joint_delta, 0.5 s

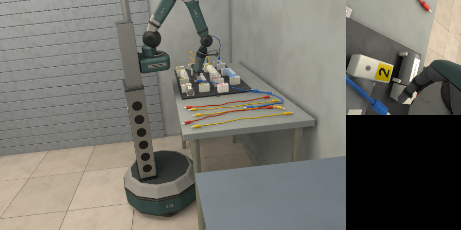R joints 19 27 135 42 109, 314 -59 904, 5 59 -81, -70 -56 -45, 14, tips 15 26 124, 15 67 125, 7 43 74. Torso joints 686. Base. Camera -169 -1700 1371, 16 91 -39, 97 -22 -10

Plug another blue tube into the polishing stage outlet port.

R495521504466502501t500500500i500500500m500500500 B500500500
